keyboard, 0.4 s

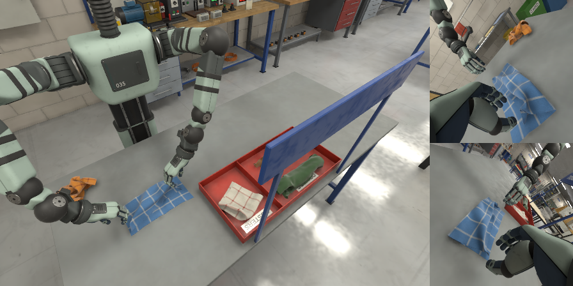R -333 679 316, -1 100 0, 91 0 41, 31, tips 13 18 105, 18 61 106, 4 61 105, -11 61 102. L -158 686 480, 0 100 0, 74 0 68, 30, tips 13 -18 104, 18 -61 106, 3 -60 105, -10 -61 102. Base. Camera 770, -1 72 69, 100 1 0

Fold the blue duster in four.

R> a6 r9 s2 e2 L> d1 r6 s1
